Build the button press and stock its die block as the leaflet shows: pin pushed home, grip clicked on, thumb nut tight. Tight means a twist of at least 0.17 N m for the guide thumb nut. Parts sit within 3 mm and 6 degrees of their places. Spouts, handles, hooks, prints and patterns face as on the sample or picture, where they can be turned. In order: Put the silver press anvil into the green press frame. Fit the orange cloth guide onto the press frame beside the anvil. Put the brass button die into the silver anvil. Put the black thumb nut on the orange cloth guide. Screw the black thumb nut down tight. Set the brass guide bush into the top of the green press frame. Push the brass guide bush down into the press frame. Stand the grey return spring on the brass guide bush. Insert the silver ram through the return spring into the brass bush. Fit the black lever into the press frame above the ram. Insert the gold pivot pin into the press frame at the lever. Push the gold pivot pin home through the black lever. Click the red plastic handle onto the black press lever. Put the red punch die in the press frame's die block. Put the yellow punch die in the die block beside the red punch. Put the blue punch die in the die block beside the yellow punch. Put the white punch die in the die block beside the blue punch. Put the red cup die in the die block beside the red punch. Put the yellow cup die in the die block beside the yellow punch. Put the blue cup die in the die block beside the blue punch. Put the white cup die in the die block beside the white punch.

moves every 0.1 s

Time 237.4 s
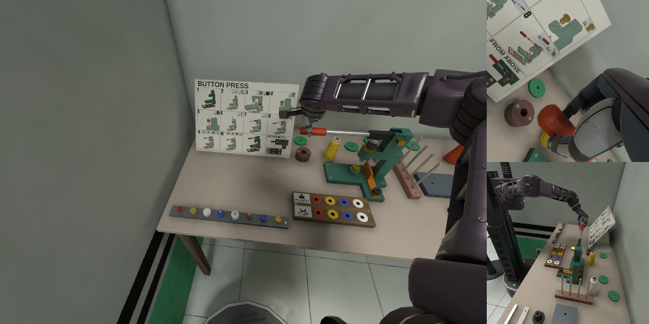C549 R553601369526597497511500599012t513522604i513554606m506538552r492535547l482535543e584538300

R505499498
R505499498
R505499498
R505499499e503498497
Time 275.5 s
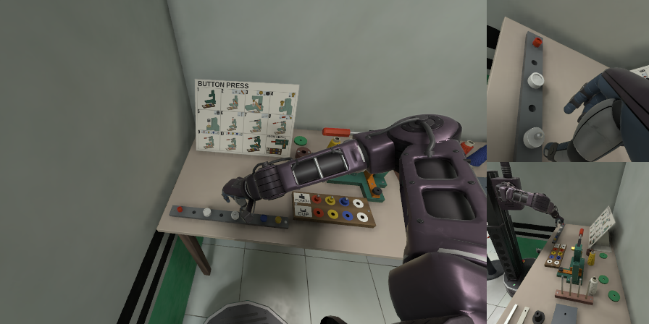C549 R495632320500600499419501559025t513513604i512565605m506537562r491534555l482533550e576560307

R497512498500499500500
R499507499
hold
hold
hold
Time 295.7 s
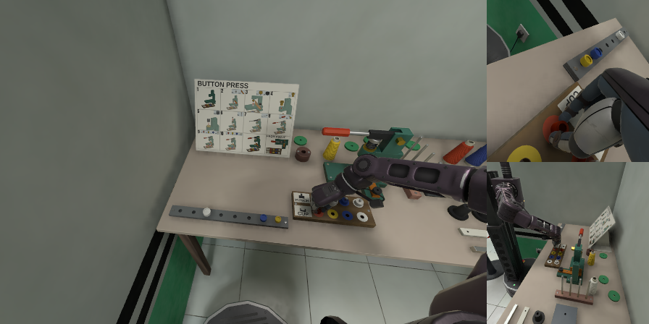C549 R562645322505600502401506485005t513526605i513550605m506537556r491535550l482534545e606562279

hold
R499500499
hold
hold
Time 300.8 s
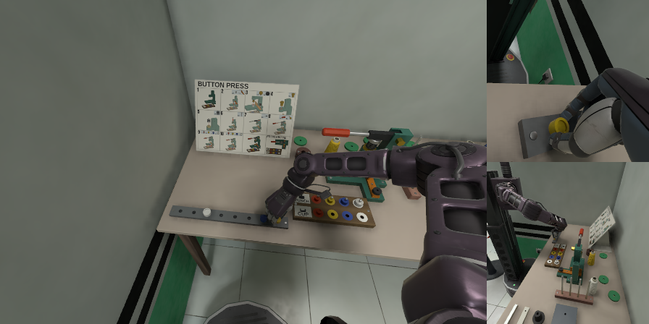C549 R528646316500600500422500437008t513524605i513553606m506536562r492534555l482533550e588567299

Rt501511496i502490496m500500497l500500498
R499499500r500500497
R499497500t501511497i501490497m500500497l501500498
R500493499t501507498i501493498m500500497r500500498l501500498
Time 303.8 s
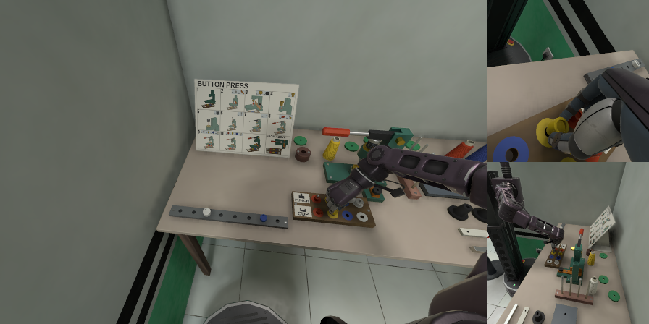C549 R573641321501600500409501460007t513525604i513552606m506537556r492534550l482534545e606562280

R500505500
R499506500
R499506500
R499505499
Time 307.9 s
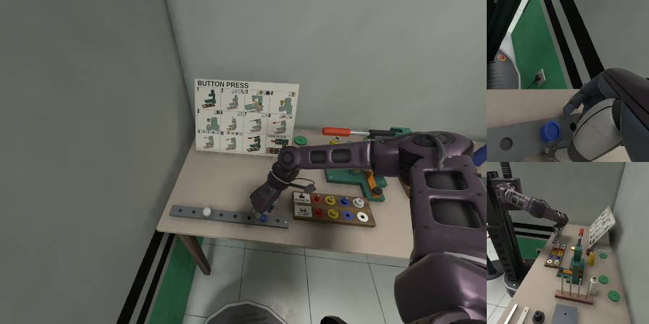C549 R517642317500600500422500437022t513515605i513563606m505537562r492534555l482533550e582565303

R499514499e495506502
R500509499
R500504499
hold
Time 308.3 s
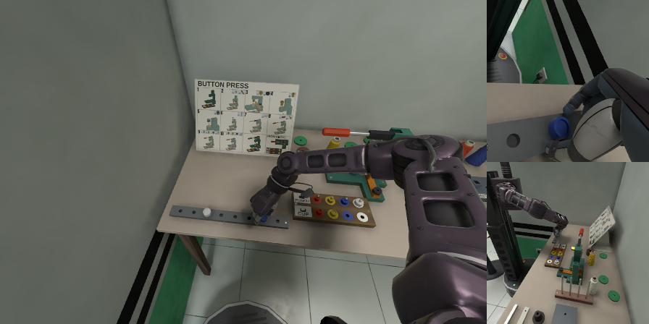C549 R517646317500600500422500437022t513515605i513563606m505537562r492534555l482533550e581567304

hold
Rt500506500i500494500
hold
Ri500494500
Rt500505500i500493500
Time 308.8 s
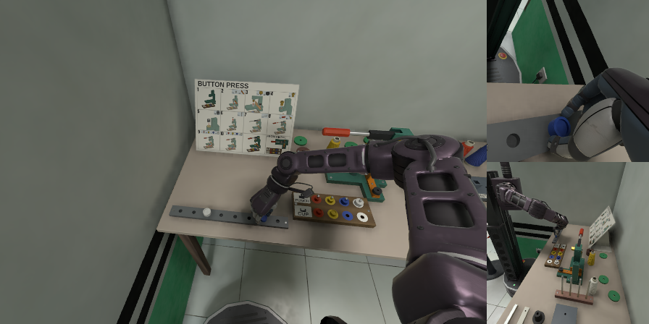C549 R517646317500600500422500437014t513521605i513557606m505537562r492534555l482533550e581567304

Rt500505500i500493500
Ri500493500
Rt500502499i500496499
Rt500507498i501492497m500500499r500500499l501500499
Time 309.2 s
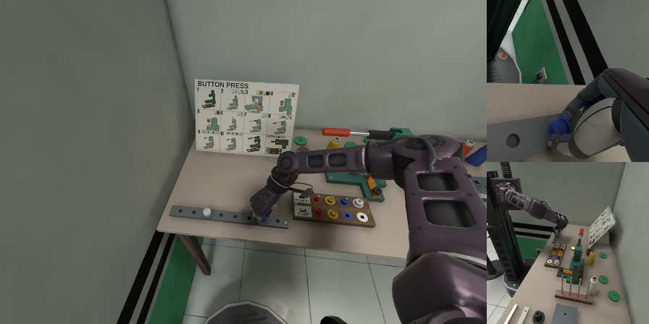C549 R517646317500600500422500437010t513522605i513553606m505537562r492534555l482533550e581567304

Rt501512497i502488496m500500497r500500497l501500498
Rt501512497
Rt501513497l501500498
R499498499m500500497r500500498l501500498
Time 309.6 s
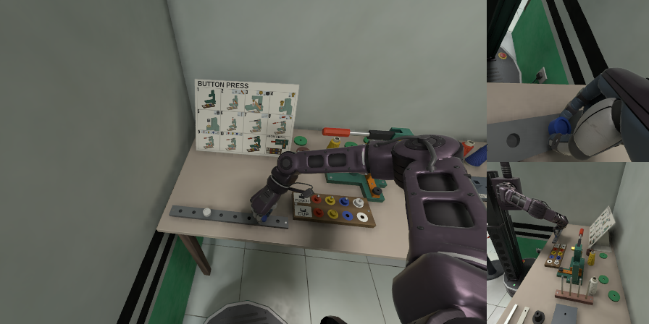C549 R517646317500600500422500438009t513523605i514553606m505537560r492534552l483533548e581567304

R499495499t501512497r500500498
R501491500
R504488500m500500497r500500498l500500498
R512487499500502500500
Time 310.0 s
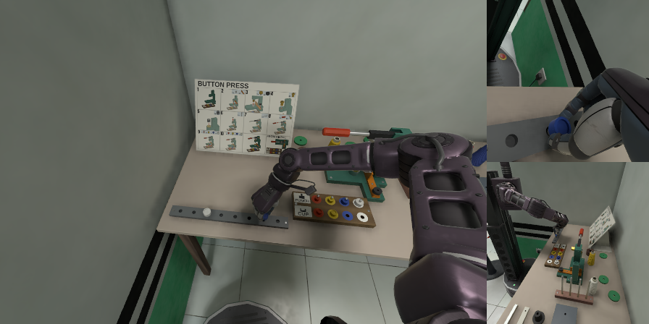C549 R519642317500600500422500438009t513523605i514553606m505537556r492534550l483533545e582566303

R520488499500503500500
R532489501500505500500m500500498r499501498l500501499
R541491502499506500500e528492478
R547491502499508499500e530491474
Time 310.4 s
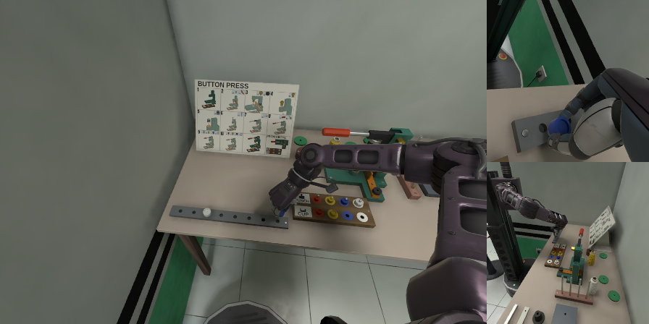C549 R532639318499600499417499444009t513523605i514553606m505537554r491535548l482534544e591563297

R549490502500508499500m500501499r500501499l500501499e529492472
R550489502500509499500e528493470
R550489502499509500500e524495471
R551490503499508499500e521495472
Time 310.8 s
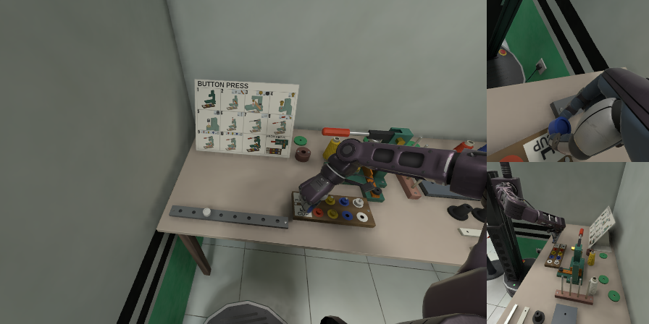C549 R553634319500600499411499455010t513523605i514553606m505538553r492535548l482534543e602560285

R550493502500506499500e516497477
R550499501500504499500e512499481
R550503501
R544508500
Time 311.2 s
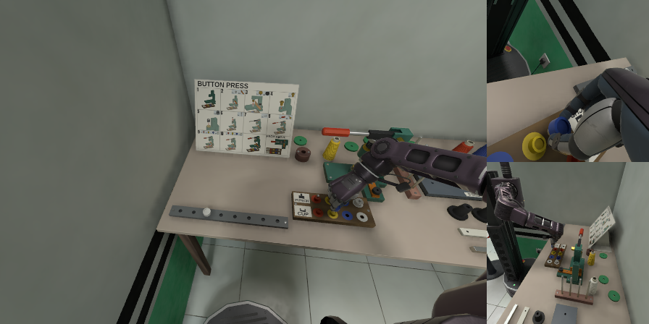C549 R574634320500600499409500459010t513523605i514553606m505538553r492535548l482534543e608560277

R538511500
R527513499
R518514499
R508511500
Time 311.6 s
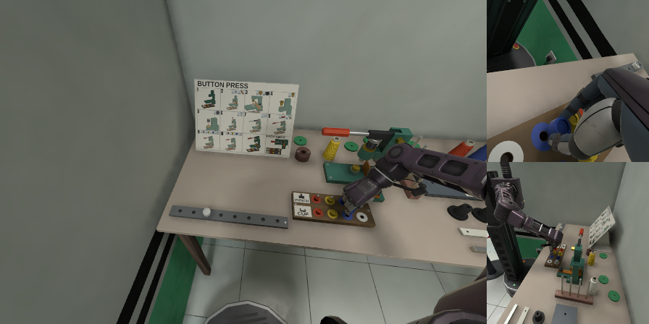C549 R584640320500600499409500459010t513523605i514553606m505538553r492535548l482534543e608562276

R502508500
hold
hold
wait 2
R499500499
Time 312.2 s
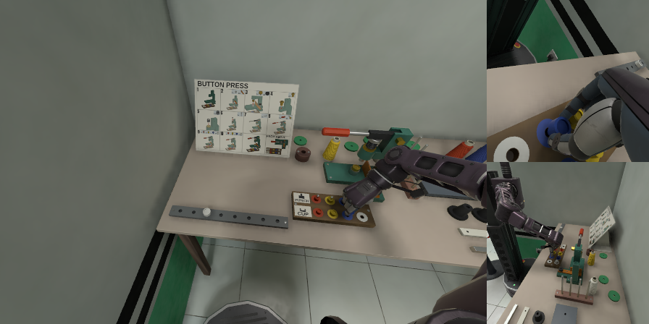C549 R584641320501600499409500459010t513523605i514553606m505538553r492535548l482534543e607563277

R498500499501501501500t502512497r500501499l500501499
hold
R499501499501500501500
R499503499
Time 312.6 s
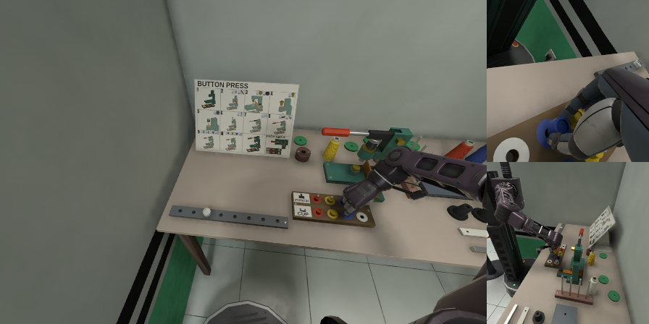C549 R584642320499600500409499459009t513523605i514553606m505538553r492536547l482535542e608563277

R499504500
R499505500
R499506499
R499505499
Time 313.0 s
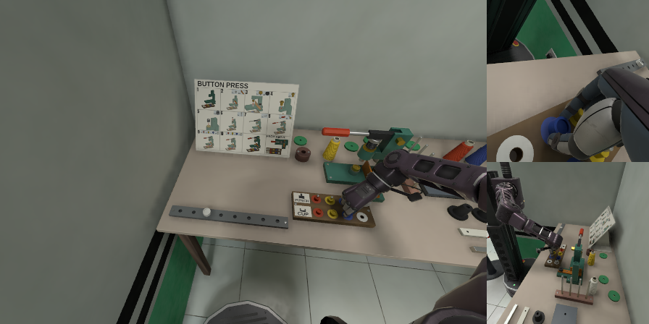C549 R584644320499600500409499459010t513523605i514553606m505538553r492536547l482535542e607564277

R499505500
hold
R499501499
R499500499
hold
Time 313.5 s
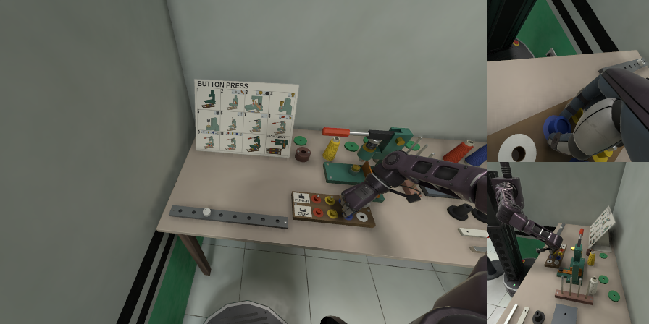C549 R584645320499600500409499459011t513522605i514554606m505538553r492536547l482535542e607565278

hold
Rt501507498i501493498
R499499500t500501500i500499500
Rt500498500i500502500
R499498500t500496500i500504500
R499496499t500493500i500509500m500500501r500499501l500499501
R498493499t500490499i500511499m500499504l501498502
R494489500t499494500i499508500m500500505r500498505l500499503
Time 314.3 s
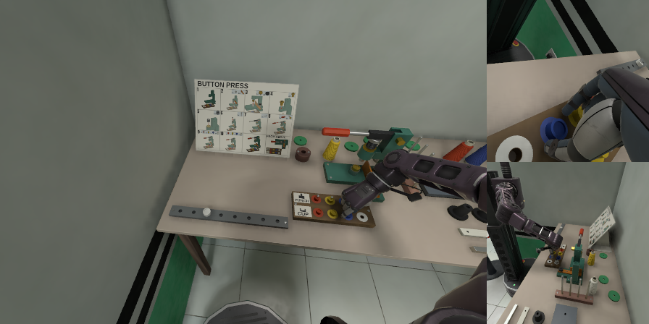C549 R584643320499600500409499459023t513515605i514563606m505537555r492535548l482534544e607564277

R488485502500499500500t499498500m500500505r500499503l501498504
R478483504500498500500i499500500m500500505r500499506l500499505e499492503
R467484506500497500500m500499504e495491510
R455488509500496500500r500500504
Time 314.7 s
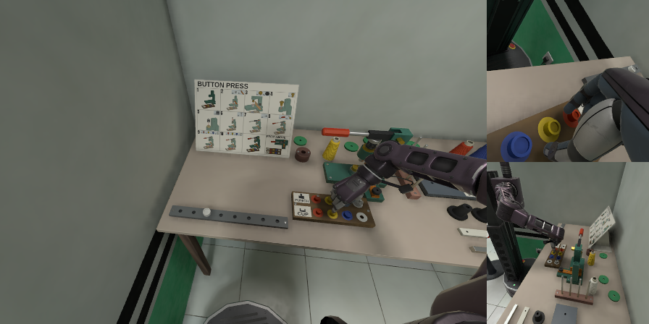C549 R574637322499600500410499456024t513514605i513564606m505537561r492534554l482533549e607562279

R447491510500495500500r500500502l500500501
R443493509500494500500m500500501l500500501
R442492508500495500500
R441491506500495500500e477497528
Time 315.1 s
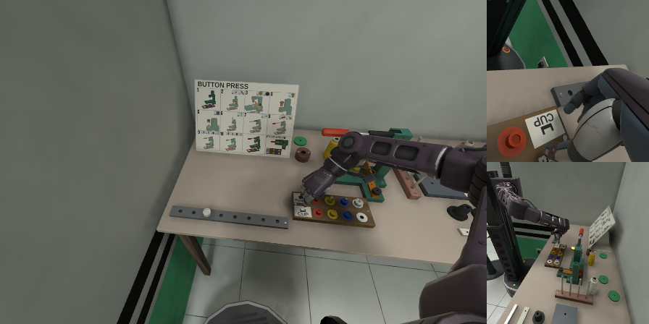C549 R551634326500600500413500450024t513514605i513564605m505536562r492534555l482533550e600561288

R441491504500495500500e476495526
R441490502500495500500e473495527
R442489501500496500500e471496525
R442489500500496500500e468496525
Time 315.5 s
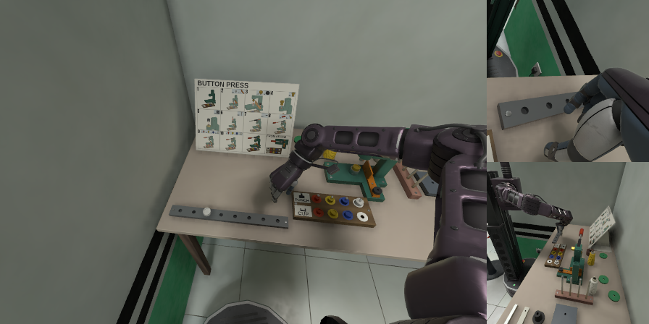C549 R528631327500600499417500444024t513514605i513564605m505536562r492534555l482533550e589560299

R442489500501496501500e466496524
R441491499500496501500e463498523
R441490499500496500500e459498522
R442491497500497500500e460498518
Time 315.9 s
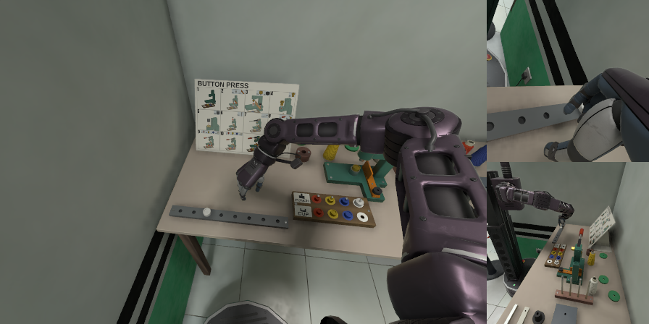C549 R504626326500600499420500439024t513514605i513564605m505536562r492534555l482533550e573557309

R442493494501497500500e458498516
R442496492e456501514
R444500491500499501500e456502511
R452505492
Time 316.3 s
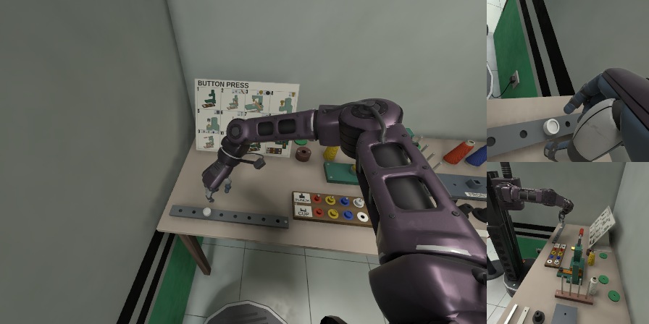C549 R482625324500600499422500437024t513514605i513564605m505536562r492534555l482533550e556557314

R462511493
R474517494
R484518496501500500500
R492517498
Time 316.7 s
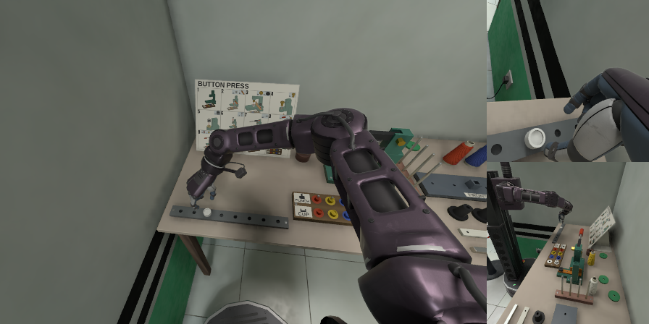C549 R472632322500600500422500437024t513514605i513564605m505536562r492534555l482533550e545562315

R497513499
R500507499
hold
hold
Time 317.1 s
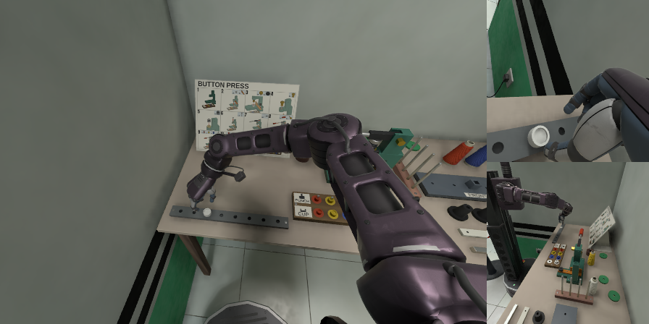C549 R472635322500600500422500437024t513514605i513564605m505536562r492534555l482533550e544565315

hold
R499503499
R499507499
R499513499
R499517499e495510499
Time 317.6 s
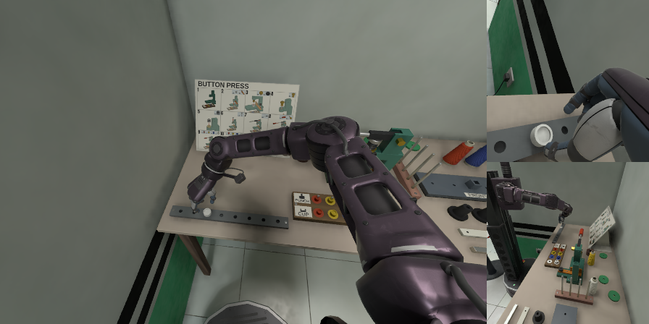C549 R472638322500600500422500437024t513514605i513564605m505536562r492534555l482533550e544567315

R499519499e493511499
R499518498
R499514498
R500509499
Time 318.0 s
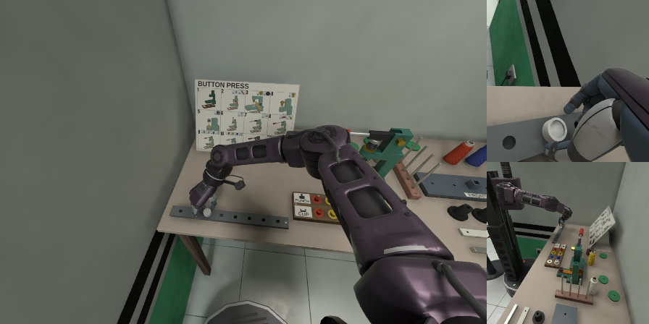C549 R472645322500600500422500437024t513514605i513564605m505536562r492534555l482533550e542571314

R500504499
hold
R499500499
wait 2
Rt500505500i500495500
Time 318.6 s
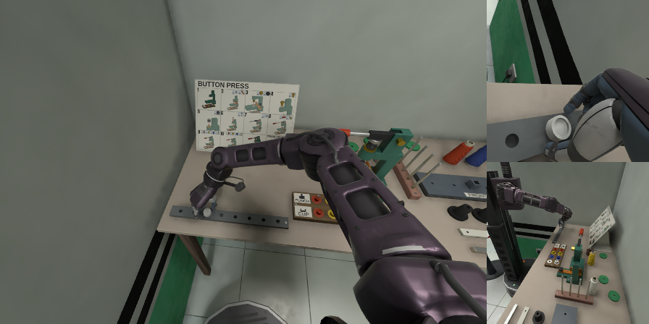C549 R472646322500600500422500437024t513514605i513564605m505536562r492534555l482533550e542572314

hold
Rt500506500i500494500
Rt500505500i500494500
Rt500505500i500494500
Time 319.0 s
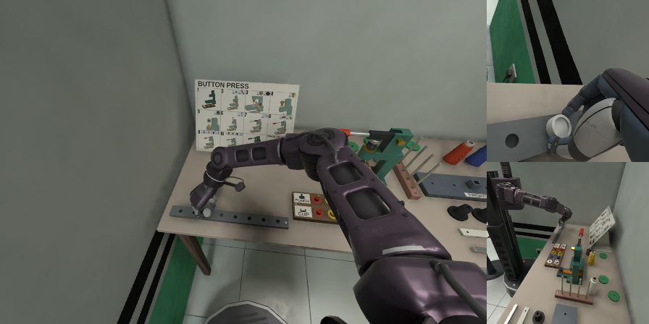C549 R472646322500600500422500437014t513521605i513557606m505536562r492534555l482533550e541572314

Rt500505500i500494500
Rt500501499i500498499
Rt501506498i501494498m500500499r500500499
Rt501510497i502490497m500500497r500500497l501500498
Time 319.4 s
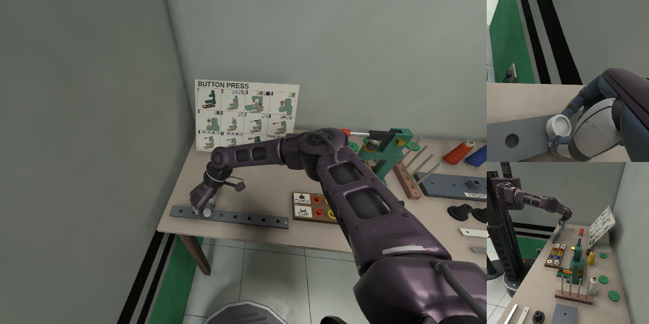C549 R472646322500600500422500437012t513522604i513555605m505537562r492534555l482533550e542572314

Rt501512497i502489497
R500498499m500500497
R500497499i501490497m500500497r500500498l501500498
R499494499r500500498
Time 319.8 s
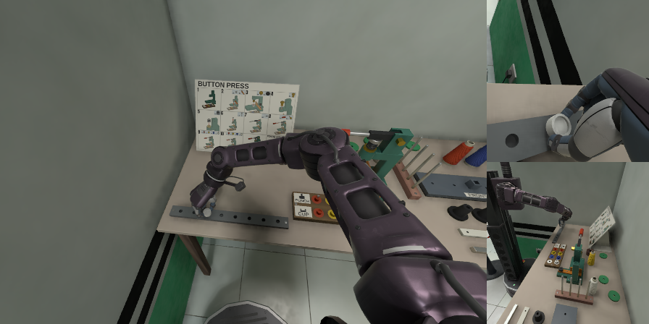C549 R472645322500600500422500437011t513522604i513555605m505537558r492534552l483533547e542572314

R499491499m500500497r500500498l500500498
R499486499
R500481499m500500497r500500498l500500498
R501479499
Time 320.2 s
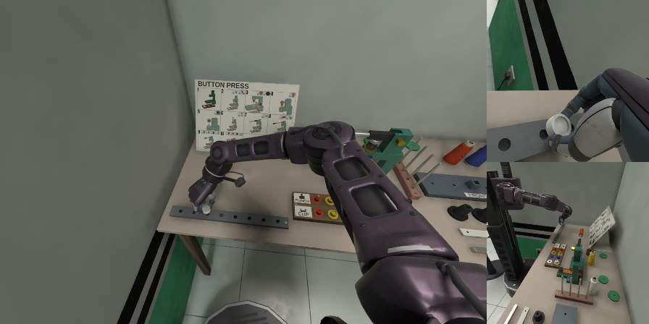C549 R472639322500600500422500437011t513522604i513555605m505537555r492534550l482533545e543569315

R502478500e506483502
R502480500m500501498r500501498l500501499e504485502
R502484500e505489501
R501490499e502495501
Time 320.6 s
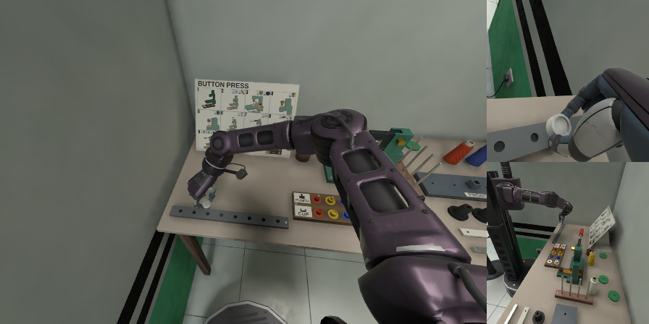C549 R473632322500600500422500438011t513522604i513555605m505538553r492534548l482534544e545563315

R500495499e501497500
Rr499501499l500501499e500499500
hold
hold
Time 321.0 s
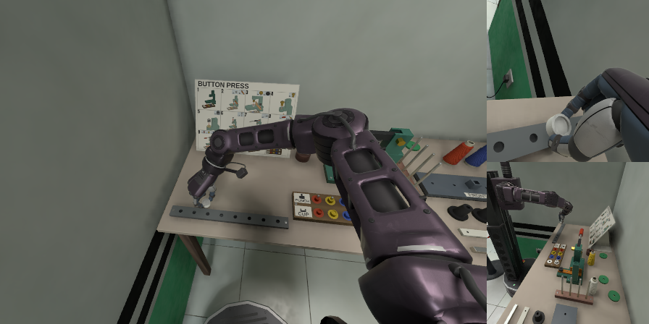C549 R473632322500600500422500437011t513522604i513555605m505538553r491535547l482535543e546562315

hold
B499494497
B498484492
B496473486
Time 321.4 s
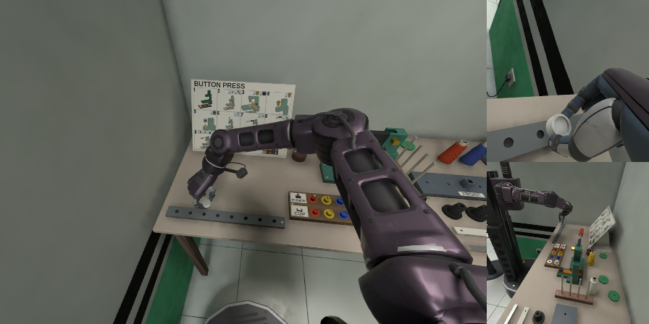C549 R474632322500600500422500437011t513522604i513555605m505538553r491535547l482535543e545562315

B494463481
B492454476
B492447473
B491441470
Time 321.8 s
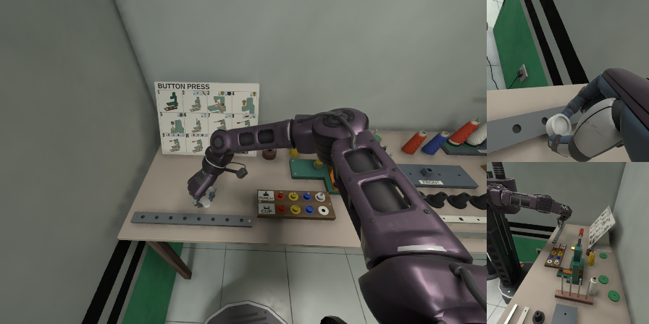C549 R474632322500600500422500437011t513522604i513555605m505538552r491535547l482535543e542562316

B490438469
B489438468
B490439469
B490441470
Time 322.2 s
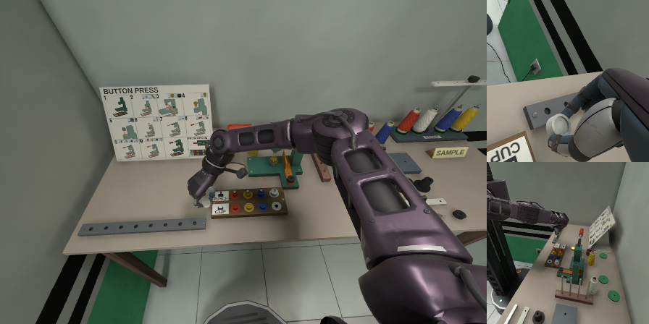C549 R473631322500600500422500437011t513522604i513555605m505538552r491535547l482535543e541562316

B491447473
B492454476
B494463481
B496473486
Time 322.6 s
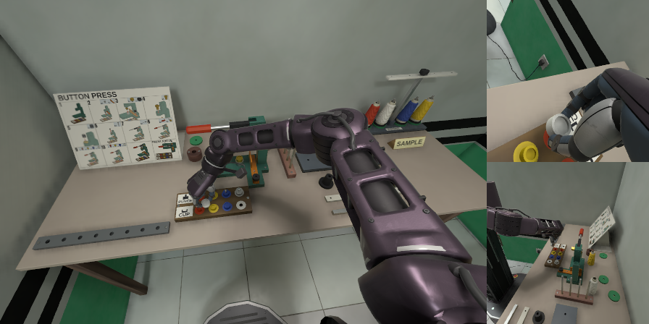C549 R472631322500600500422500437011t513522604i513555605m505538552r491535547l482535543e542562316

B498484492
hold
hold
R504501501 B500500500
